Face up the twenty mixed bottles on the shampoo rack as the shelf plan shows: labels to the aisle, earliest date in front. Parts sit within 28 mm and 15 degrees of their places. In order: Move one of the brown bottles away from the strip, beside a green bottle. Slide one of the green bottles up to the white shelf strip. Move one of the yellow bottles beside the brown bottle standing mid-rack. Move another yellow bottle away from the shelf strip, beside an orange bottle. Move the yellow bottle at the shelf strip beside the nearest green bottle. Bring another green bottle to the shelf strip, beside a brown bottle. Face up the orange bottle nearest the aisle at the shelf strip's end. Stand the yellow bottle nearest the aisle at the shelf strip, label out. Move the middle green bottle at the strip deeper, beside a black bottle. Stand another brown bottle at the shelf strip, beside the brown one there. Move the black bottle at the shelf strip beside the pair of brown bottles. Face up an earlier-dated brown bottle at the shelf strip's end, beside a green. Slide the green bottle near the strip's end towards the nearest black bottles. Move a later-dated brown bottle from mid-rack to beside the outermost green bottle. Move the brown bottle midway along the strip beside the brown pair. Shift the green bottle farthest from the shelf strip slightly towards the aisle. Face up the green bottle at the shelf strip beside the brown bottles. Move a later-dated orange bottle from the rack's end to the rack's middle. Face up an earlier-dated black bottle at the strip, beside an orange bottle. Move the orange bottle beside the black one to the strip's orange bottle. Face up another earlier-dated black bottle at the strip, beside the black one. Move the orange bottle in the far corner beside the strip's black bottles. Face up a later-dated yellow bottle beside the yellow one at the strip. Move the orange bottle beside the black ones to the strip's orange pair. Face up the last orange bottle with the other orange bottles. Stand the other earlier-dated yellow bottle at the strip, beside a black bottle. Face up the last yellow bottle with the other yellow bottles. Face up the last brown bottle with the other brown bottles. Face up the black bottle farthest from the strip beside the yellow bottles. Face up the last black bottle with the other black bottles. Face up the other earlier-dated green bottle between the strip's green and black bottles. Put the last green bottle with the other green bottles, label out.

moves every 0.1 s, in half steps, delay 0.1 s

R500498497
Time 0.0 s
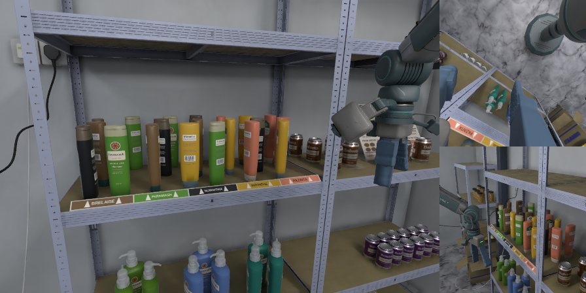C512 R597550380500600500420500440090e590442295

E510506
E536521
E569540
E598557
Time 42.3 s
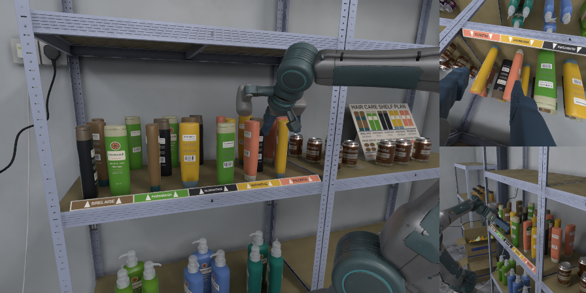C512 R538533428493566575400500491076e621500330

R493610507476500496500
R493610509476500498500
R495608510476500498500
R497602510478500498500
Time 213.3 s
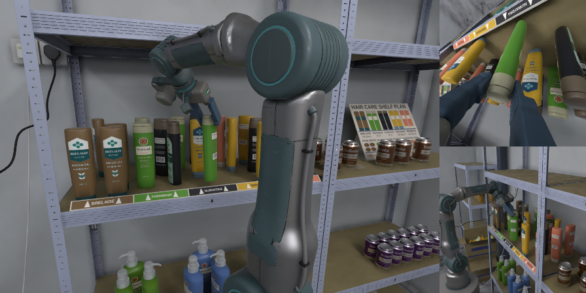C512 R488523448527573563406505534039e528487333

R467492469500460500500
R464496472500462500500
R465498472500462500500
R465496471500462500500
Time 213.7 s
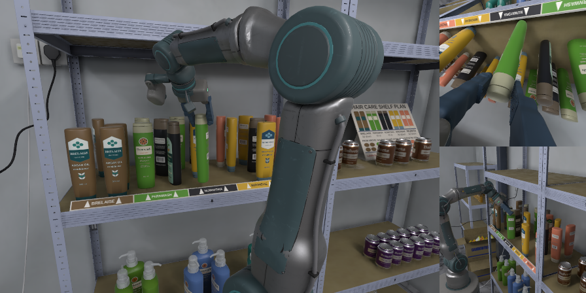C512 R481523442508573568400505506039e535489326

R467496471500460500500
R467496473498460500500
R468496474500460500500
R468496473500462500500
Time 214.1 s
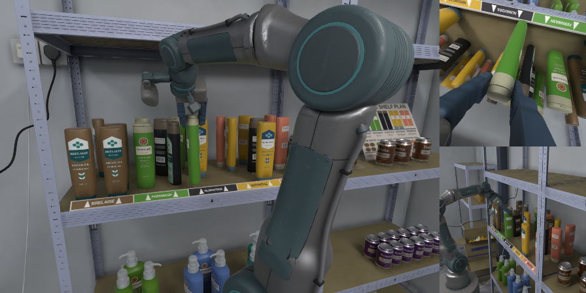C512 R473523437488573567403505477039e539490320

R469496473500462500500
R471494475500462500500
R473496478500460500500
R473496479500460500500
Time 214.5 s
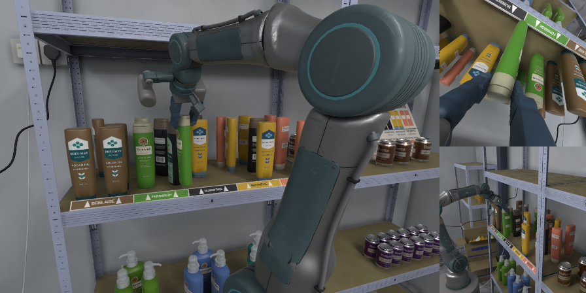C512 R467523432470573561413505451039e540491316

R474496482500462500500
R475496483500462500500
R478496483500460500500
R481496485500460500500
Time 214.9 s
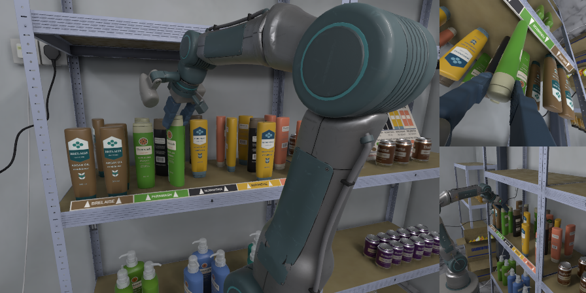C512 R461523429453573550431505428039e537491315

R481496490502462499500
R481496494502462499500
R484496496500460500500
R487498500500460500500
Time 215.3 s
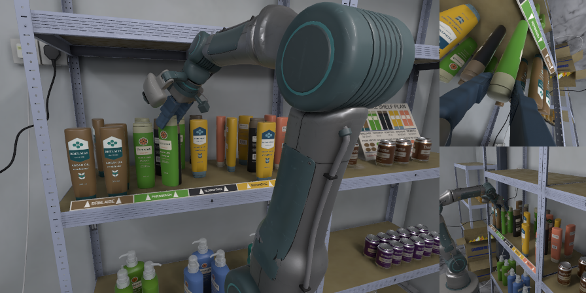C512 R457523427441573535454505412039e532489319

R489498505502462499500
R493498504501462497500
R499498502500462500500
R504504497500460500500
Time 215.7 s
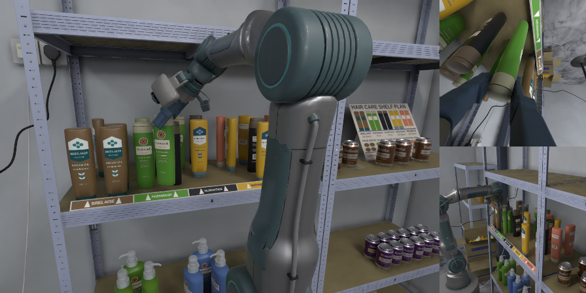C512 R455523429434573517480505402039e527488329

R503508492500460500500
R493508486500462500500
R481508481500464500500
R466508479502468500500
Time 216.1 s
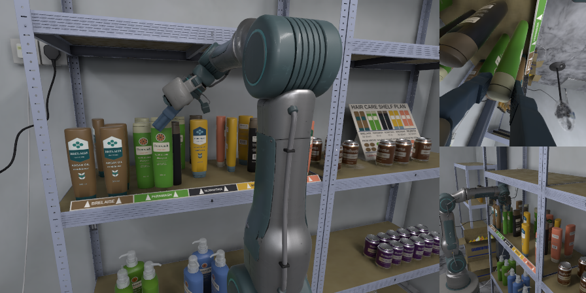C512 R453526426432573498509505400039e524487338

R455510478502472500500
R458508478500478500500
R466508482500486500500
R483506488
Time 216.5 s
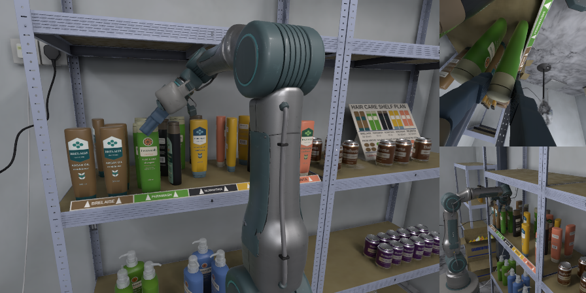C512 R444528423434574487525505403039e522487343

R496508492500498500500
R503510497
R503510499
R503504499502500501500
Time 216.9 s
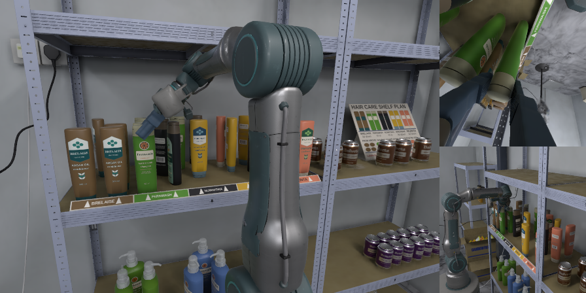C512 R444531422434573486526505404039e521487343

hold
hold
R500500500500500500500
hold
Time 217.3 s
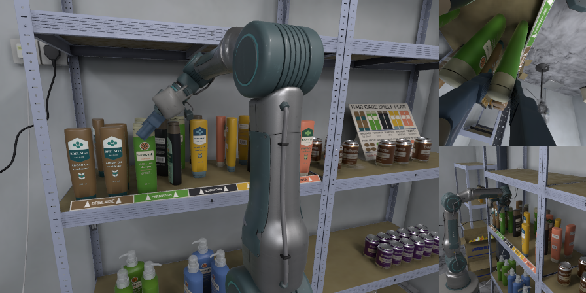C512 R444531422433573486526505404039e522487343

hold
R499500497
hold
R499502497500500500514
R499502496500500500507
R500502494
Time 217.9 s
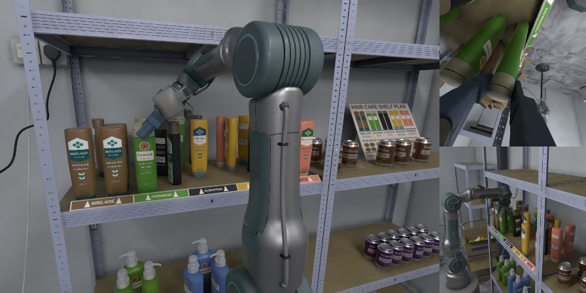C512 R444531422433573486526505404042e522487343

hold
hold
hold
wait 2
R515480501497500508500
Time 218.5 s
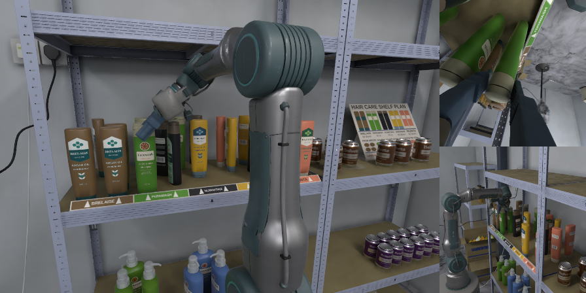C512 R444531421434573486526505404046e522487343

R528462504493500512500
R540450508492500516500
R539450509492500518500
R541452510492502518500
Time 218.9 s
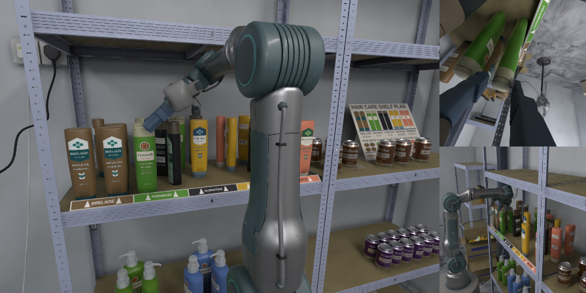C512 R451523423426565483525503403046e522487343

R543456510492506516507
R545470510494516511500
R548486514497526503500
R550494516500534500500
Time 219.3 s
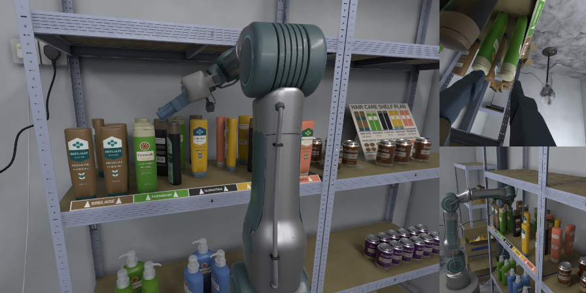C512 R460516426419558489514501401053e523487340

R552498517500538500500
R552498519500540500500
R551498522500540498500
R549498522500540498500
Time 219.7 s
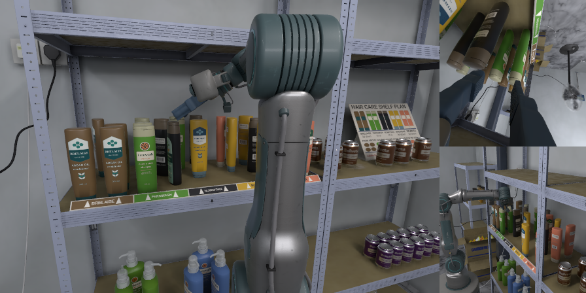C512 R471516431419558512486500401053e523487329

R549498520500538500500
R549498521502538500500
R548498524501540498500
R546498524499540498500
